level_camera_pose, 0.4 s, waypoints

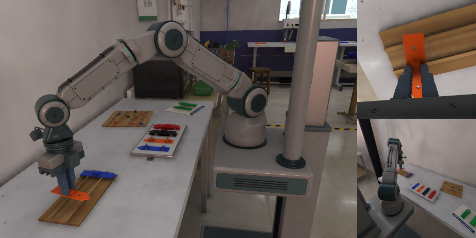R -312 425 606, 0 100 0, 38 0 92, 13. Base. Camera 499, -1 36 93, 100 3 0
R422606402500600500538500592013 B500500500

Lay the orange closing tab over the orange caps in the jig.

R432605421500600500585500552000
